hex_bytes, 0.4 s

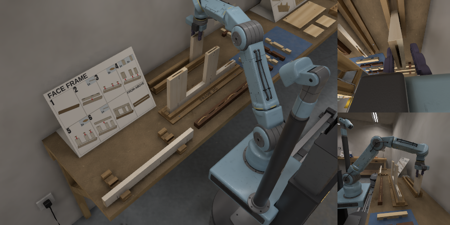R 146 990 1328, 0 100 0, -69 0 72, 32. Base. Camera 1158, 0 76 65, 100 0 0

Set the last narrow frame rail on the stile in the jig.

800800800800800800FE5800800800
